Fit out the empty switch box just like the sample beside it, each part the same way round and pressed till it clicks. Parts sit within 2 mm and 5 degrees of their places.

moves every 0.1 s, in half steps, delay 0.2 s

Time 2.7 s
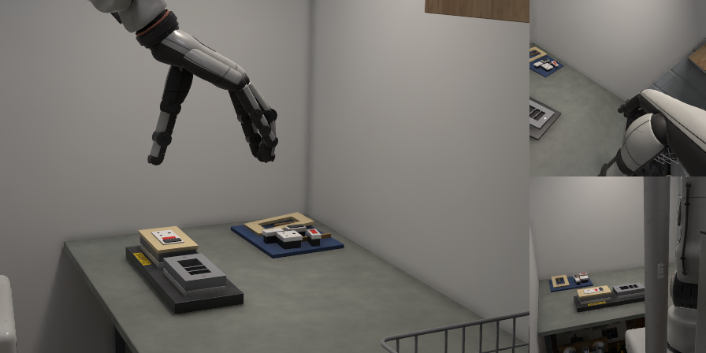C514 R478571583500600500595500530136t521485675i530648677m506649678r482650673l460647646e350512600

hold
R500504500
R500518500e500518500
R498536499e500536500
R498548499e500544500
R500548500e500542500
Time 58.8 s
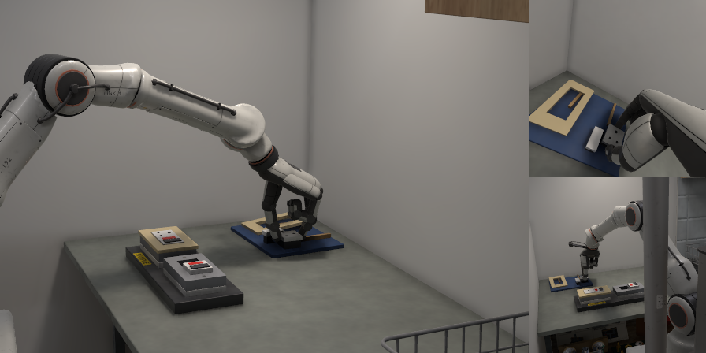C514 R514645719495599513594500535021t521536677i521595678m510562595r486558585l470558576e410552633

R498452496
R496426492m500501497r499502498l500501498
R487418483
R475432469
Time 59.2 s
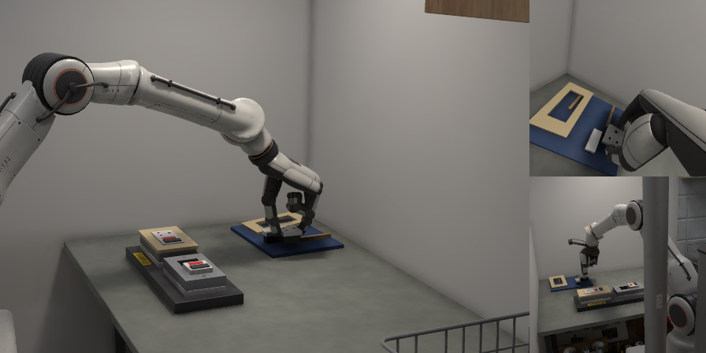C514 R514639719495599513594500535021t521536677i521595678m510562590r486559581l469559573e408550631

R460456450
R448478432499498502500
R438492419
R433498416499498502500
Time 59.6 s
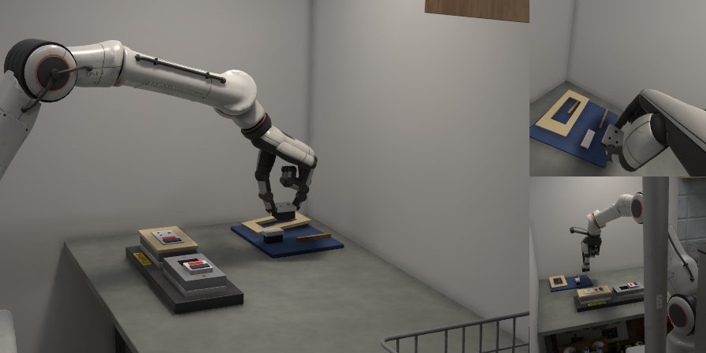C514 R508626711496599513594499535022t521536677i521595678m510563589r485560580l469560572e399541623

R431498415499498502500
R431500415
R431500415500498503500
R431500415499496504500
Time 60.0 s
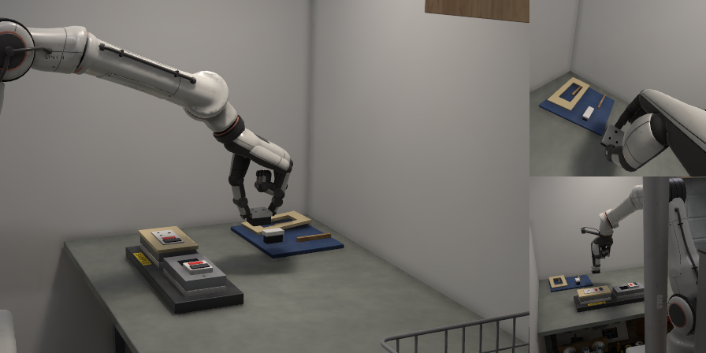C514 R493626693496599514593499536022t521536677i521595678m510563589r485560580l469560572e384533610

R431498415498496503500
R433498413
R433498416
R438500422498498503500
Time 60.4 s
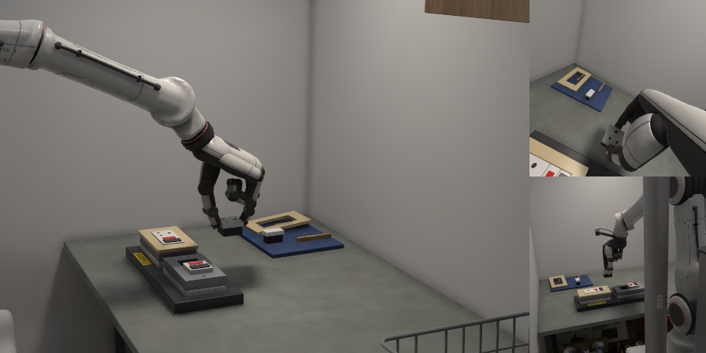C514 R481626677496599514593499538022t521536677i521595678m510563589r485560580l469560572e371529601

R449506435
R461514451498498503500
R477520471
R491520486
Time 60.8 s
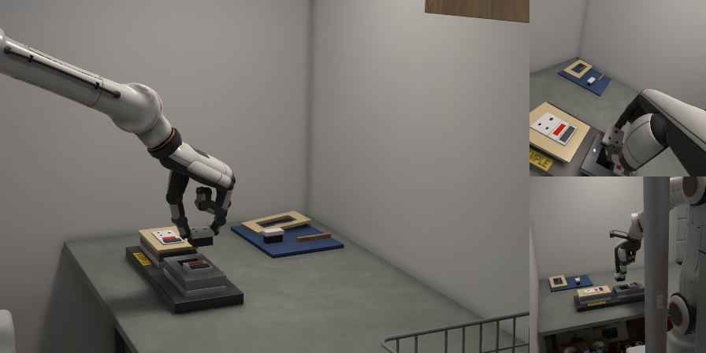C514 R466627659496599514592499538022t521536677i521595678m510563589r485560580l469560572e352530591

R498514496
hold
R500502500
hold
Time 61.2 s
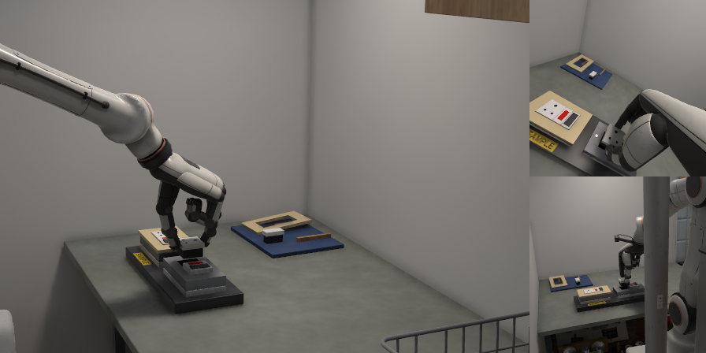C514 R464630657494599513592500539022t521536677i521595678m510563589r485560580l469560572e352530591

Rt502531491m500501500r500501499
hold
hold
hold
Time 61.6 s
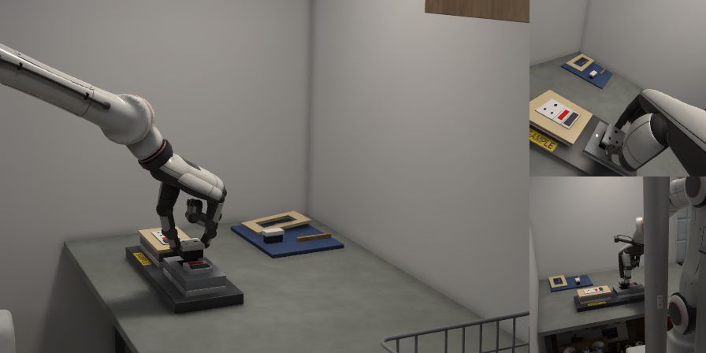C514 R464631657494599513592500539022t521536677i521595678m510564589r486561580l469560572e352530591

hold
hold
hold
R501500498
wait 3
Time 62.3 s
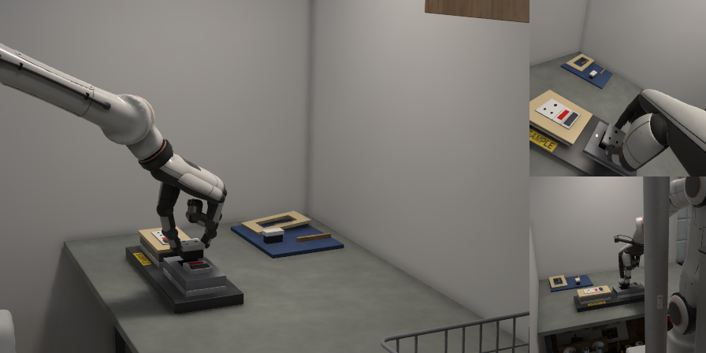C514 R465631657494599513592500539022t521536677i521595678m510564589r486561579l469560572e353530591

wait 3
R498504499501500498500
R498510499
R498512499
R500512500
R498512499
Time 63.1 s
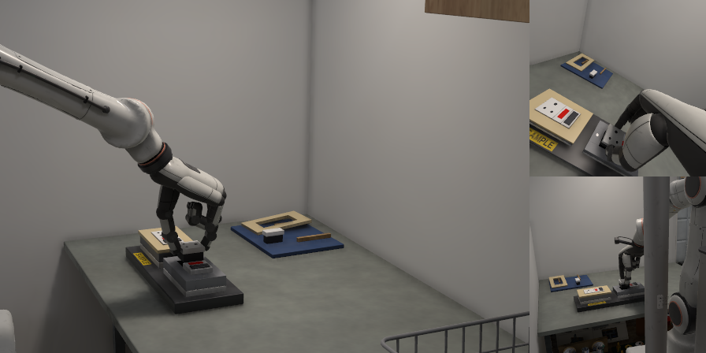C514 R464633657495599513592500539022t521536677i521595678m510564589r486561579l469560572e353530591

R498514499
R498514499
R498514499503498500500
R498512499
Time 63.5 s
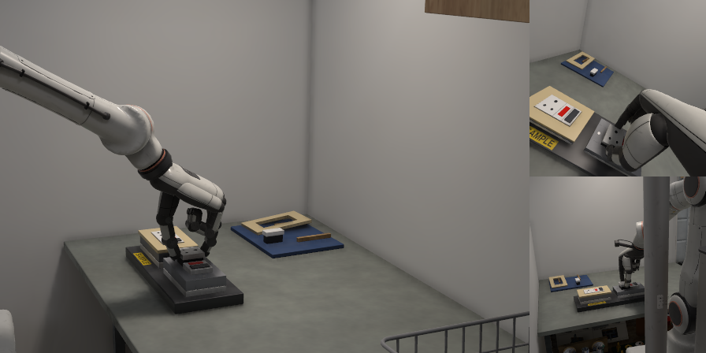C514 R464635657495599513592500539022t521536677i521595678m510564589r486561579l469560572e354529592

R501510498500500500500
R500506500
R500508500
hold
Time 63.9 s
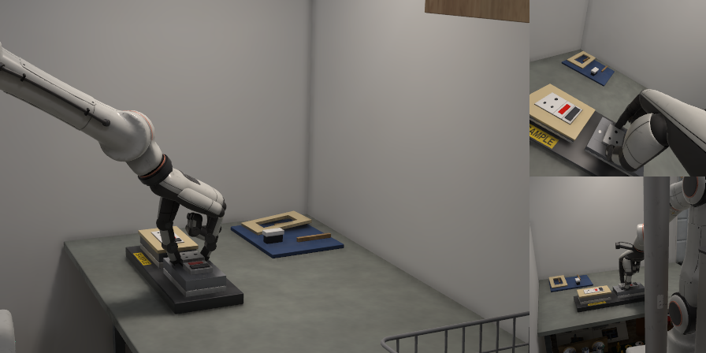C514 R464637657495599514592500539022t521536677i521595678m510564589r486561579l469560572e355529592

hold
R500504500t501516496i503485496
R500500500t499500500i500499500
R500498500t500499500i500501500
Rt500498500i500501500
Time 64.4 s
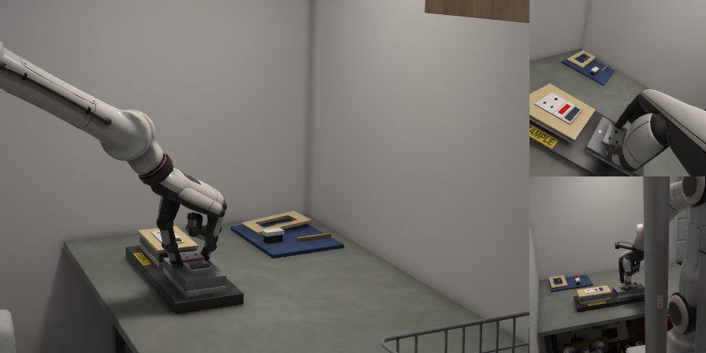C514 R464637657494599513592500539024t520535677i521596678m510564589r486561579l469560572e355529592

R498488499t500499500i500502500
R500478497t500498500i500502500
R501472498t500495500i500506500m500498506r500498505l501497503
R501476498t500497500i500505500m499499508l500498504
R498484499t501498500m499499508r500496506l501497508
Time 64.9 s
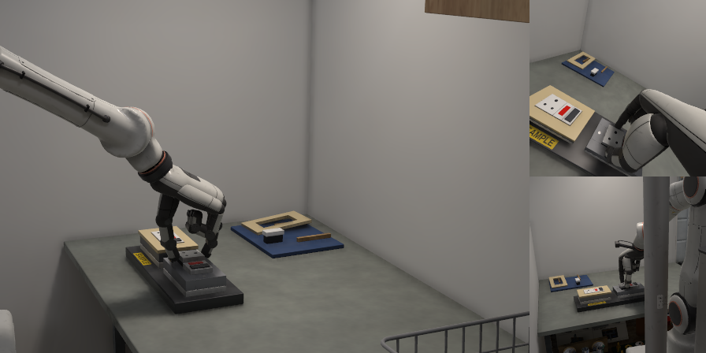C514 R464634657495599514592499539028t520532677i521599678m510564589r486561579l469560572e353530591

Rm499500509r500499507l500499505
Rm500499507
Ri500499500m500499505r500500506l501500502
Rt500504500i500496500m500500504r500500505l501499505
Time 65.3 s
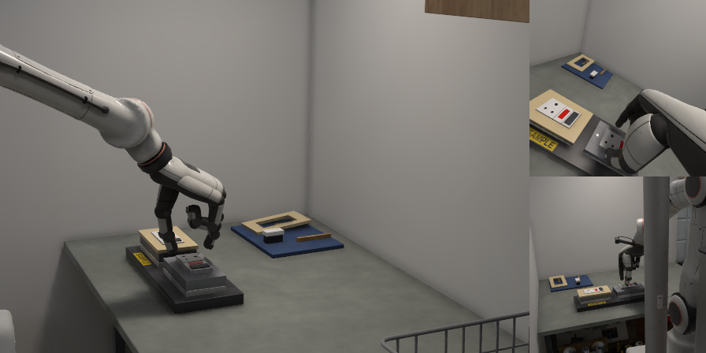C514 R464632657495599514592499539032t521530677i521604678m509562600r486557588l469556580e352530591

Rt500509500i500490500
Rt500512500i500486500
Rt500511500i501486500
Rt500511500
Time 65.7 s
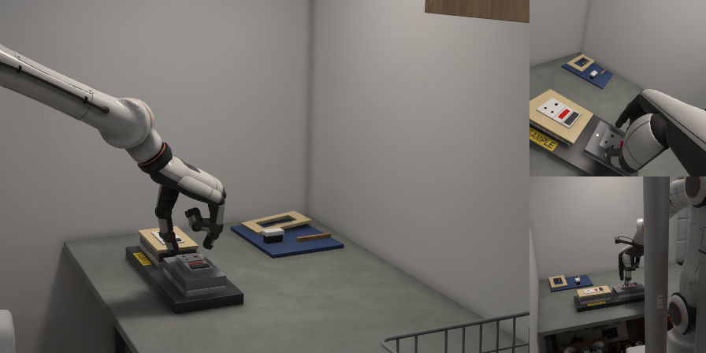C514 R464632657495599514592499539023t521535677i521598679m509561605r486557594l469555584e352530591

Rt500509500i501493500
Rt500504500
Rt500500499i500497499
R501500498498500499500t500501500
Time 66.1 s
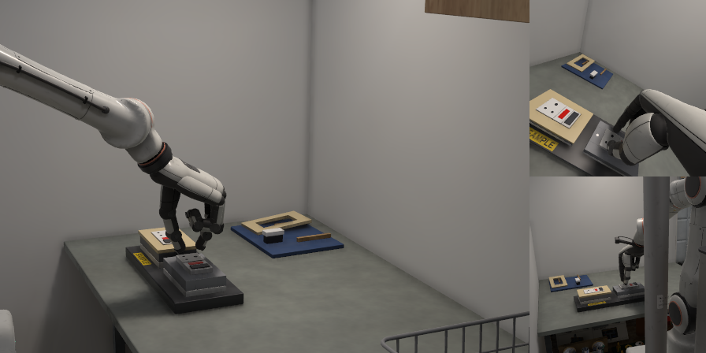C514 R464632657495599514592499539004t521548677i522586679m509562605r486557594l469555585e352530591

R500506500488500496500
R498512503479500492500
R498514503477500491500
R498516499
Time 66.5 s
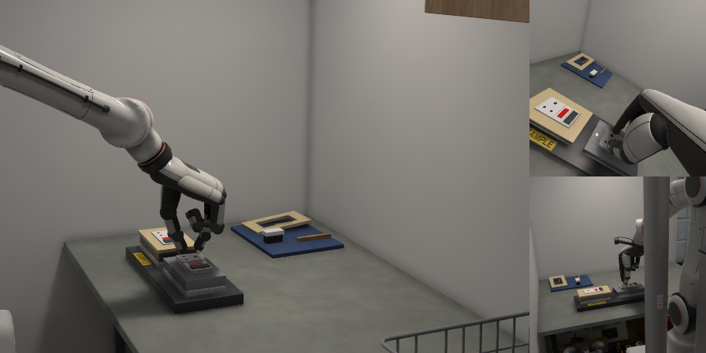C514 R464633656497600508592500539002t521549677i523583678m509562606r486557594l469555585e353530591

R498520496
R496528495i500501501
R496534495
R496536495
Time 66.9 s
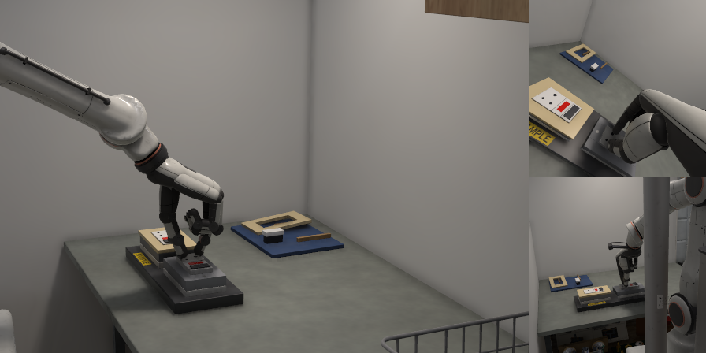C514 R464635657500600501592499540002t521549677i523582677m509562606r486557594l469555585e354529591

R496538495
Ri499502501
hold
Rt500501500
Ri499503501
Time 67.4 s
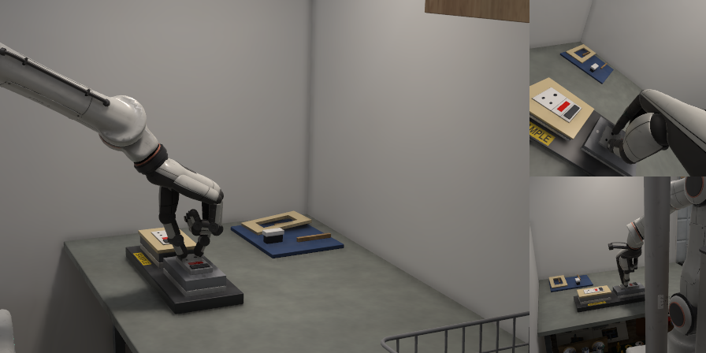C514 R464635657501600501592499540002t521549677i522582678m509562606r486557594l469555585e355529591

hold
Ri499504501
R496528495t500497500i499509501
R500506497t500490500i498516500
R501486498t500481500i498524500
R503474502t500476500i498531499
R506472509498496499500t500481500i500519499
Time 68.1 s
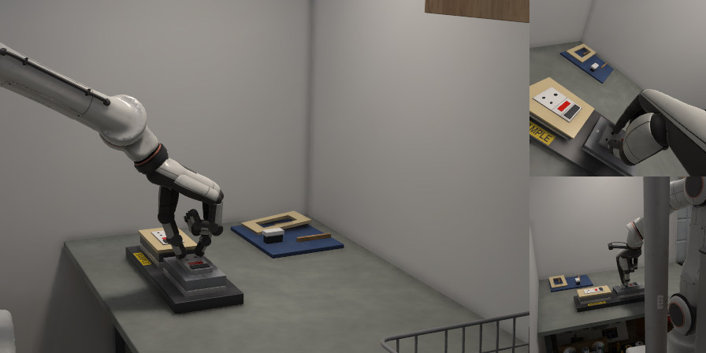C514 R464634656499600500592500539017t521540677i521595678m509562606r486557594l469555585e354530591

R507480520497490498500t500484500i500512500
R515486536495482496500t500485500i501509501
R521494553492474497500t500485500i500511501
R525500563491470496500t500490500
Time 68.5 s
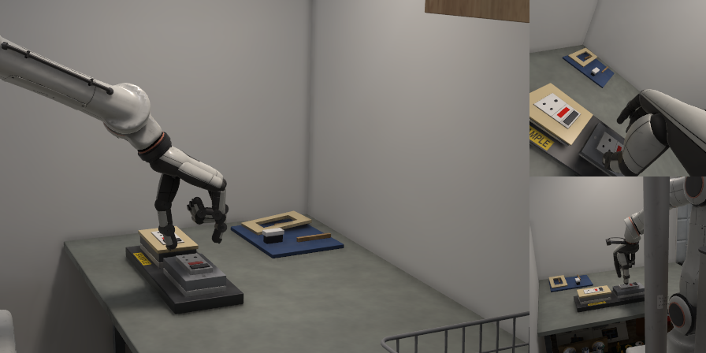C514 R466629660501600499590500544048t521520677i521616678m509562606r486557594l469555585e355529591

R526500569492468494500
R527498572493466492500
R529500571494466491500
R528500570494466491500
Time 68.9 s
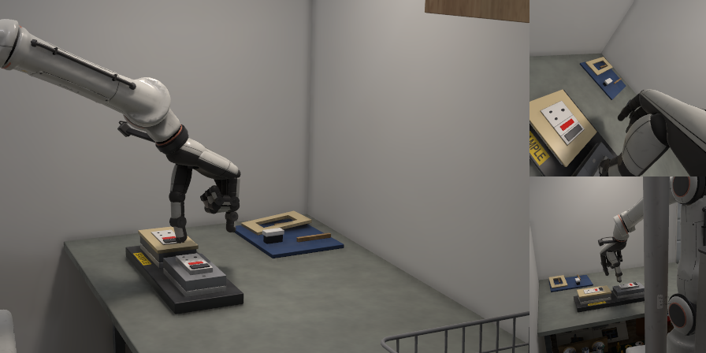C514 R473629676507599491575501566065t521507677i521625678m509562606r486557594l469555585e368529599

R528500570496466489500
R527500572497466490500
R526500569497466490500
R527498567498466489500
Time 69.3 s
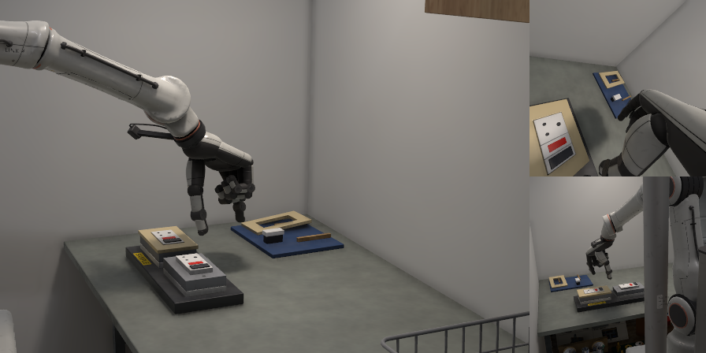C514 R478629689515598488558501581065t521507677i521625678m509562606r486557594l469555585e376530606

R526498569498466489500
R526498569498466489500
R527498567500466487500
R527498565501466488500
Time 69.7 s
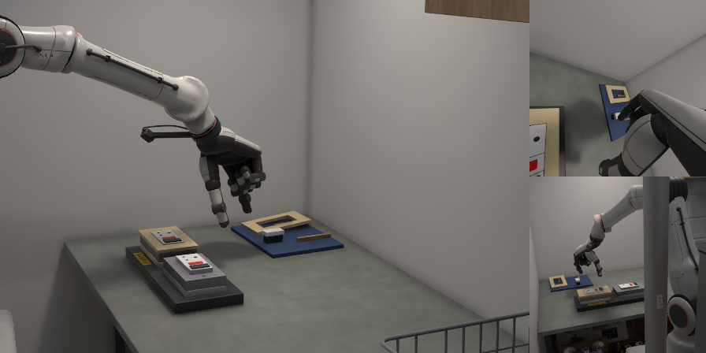C514 R486629707527596489533502595065t521507677i521625678m509562606r486557594l469555585e388535617

R527498567501464488500
R527498567502464487500
R527498567504466488500
R527498565504466488500
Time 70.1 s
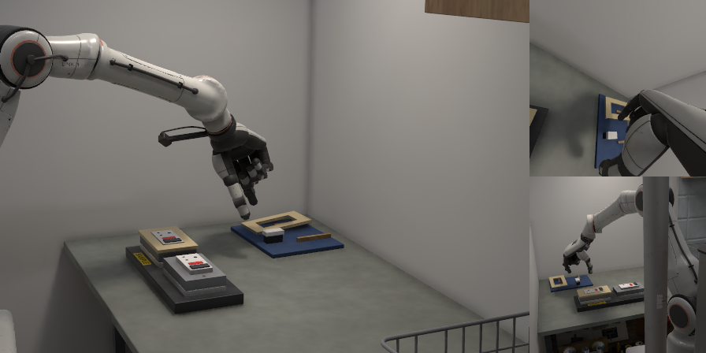C514 R492629722537593496507501600065t521507677i521625678m509562606r486557594l469555585e397541625

R528498563504466488500
R528498563506466489500
R530498564506466489500
R531502563507466488500
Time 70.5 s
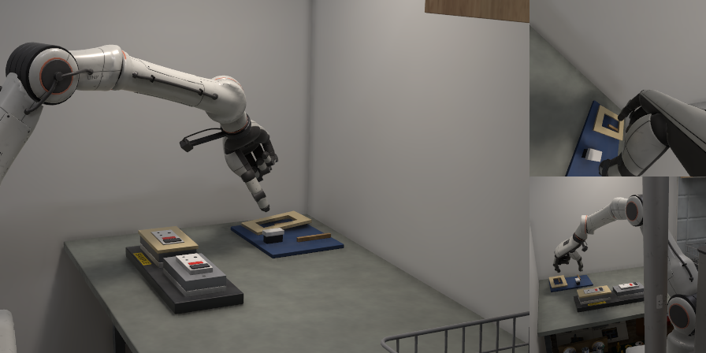C514 R499629738544589507481501598065t521507677i521625678m509562606r486557594l469555585e406550634

R529510559507468490500
R524524548506472492500
R518538536506480492500
R512540521506488495500
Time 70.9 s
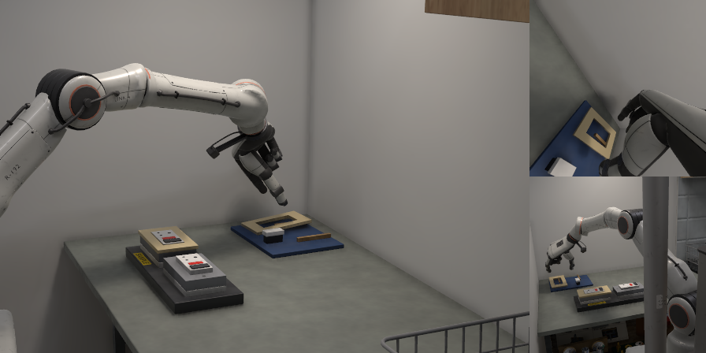C514 R505632752547586520459501591065t521507677i521625678m509562606r486557594l469555585e416563642

R506528509504494498500
R503516500
hold
R500500497
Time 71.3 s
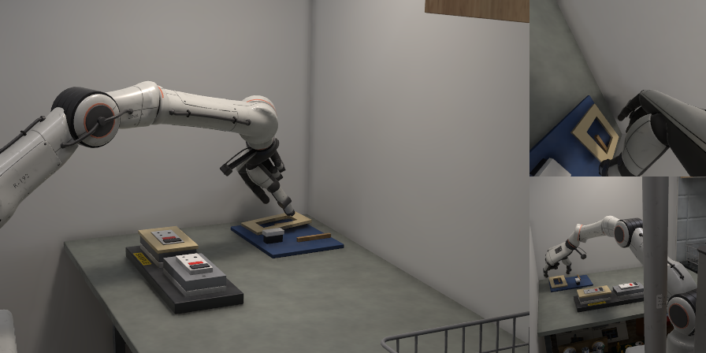C514 R507639755548584525454500589065t521507677i521625678m509562606r486557594l469555585e419569644

hold
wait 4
R497496498
R497494498
hold
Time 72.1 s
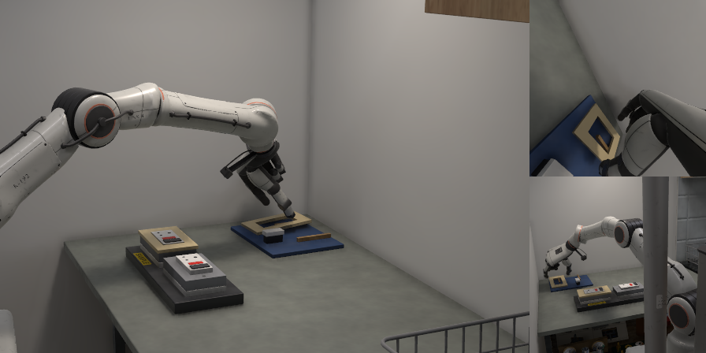C514 R507640755548584525454500589065t521507677i521625678m509562606r486557594l469555585e419569644

hold
hold
R498508499
R499520502
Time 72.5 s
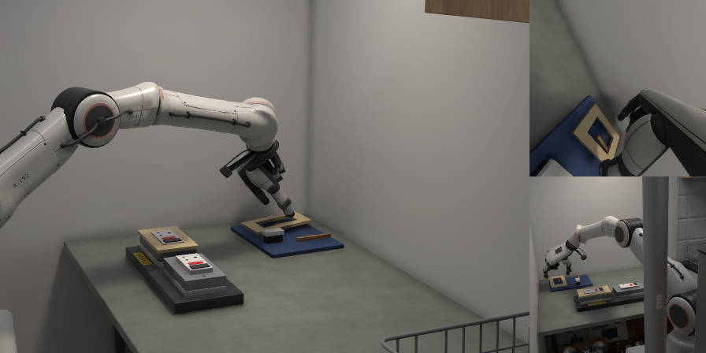C514 R507639755548584525454500589065t521507677i521625678m509562606r486557594l469555585e418568644

R499530502503500500500
R500530500
R500526497
R500520497
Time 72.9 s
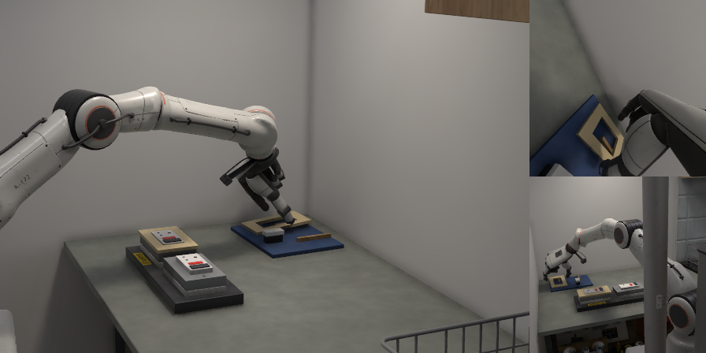C514 R507645756548584526454499589065t521507677i521625678m509562606r486557594l469555585e419570645

R498510499
hold
hold
R498496496
